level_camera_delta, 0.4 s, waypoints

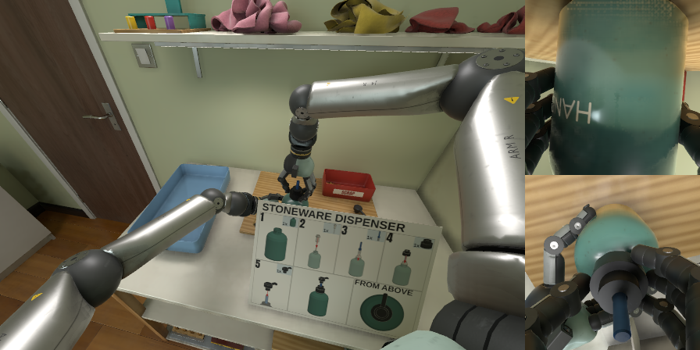R 111 449 486, 0 100 0, 92 -1 -38, 44, tips 0 -27 145, 23 24 147, 0 35 147, -23 25 147. L 116 536 481, 86 43 28, -31 1 95, 87, tips 0 56 145, 23 -49 146, 0 -49 146, -23 -48 146. Base. Head -20 38. Camera 624, 0 62 79, 100 0 0

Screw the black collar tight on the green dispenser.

R503501503501591500482t500526489i500487495m500483496r500485495 L500500500501500500485t500465497i500519498m500518498r500520498 B500500500 E501500
